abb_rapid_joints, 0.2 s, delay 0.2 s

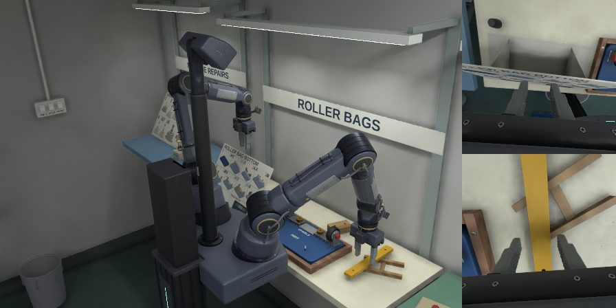R joints 28 40 12 108 -49 36 20, 423 -315 53, 0 0 -100, 4 -100 0, 53. L joints 32 8 22 101 -24 70 -3, 392 351 298, 0 0 -100, 0 -100 0, 32. Torso joints 589. Base. Camera -690 -1155 1030, 51 77 -38, 82 -57 -6
T_ROB_R: MoveAbsJ [28.1,40.0,12.0,108.2,-49.0,35.9,19.7], vmax, fine, tool0;
T_ROB_R: g_MoveTo 53.1;
T_ROB_L: MoveAbsJ [32.3,7.5,22.2,100.7,-23.9,70.4,-2.7], vmax, fine, tool0;
T_ROB_L: g_MoveTo 32.1;
Set_torso [589.3];
Set_base [0.0,0.0,0.0];

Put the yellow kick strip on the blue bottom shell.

T_ROB_R: MoveAbsJ [28.0,41.0,11.3,107.9,-49.7,34.9,20.0], vmax, fine, tool0;
T_ROB_L: MoveAbsJ [32.2,7.6,22.3,100.8,-23.9,70.3,-2.6], vmax, fine, tool0;
Set_base [0.0,0.1,0.0];
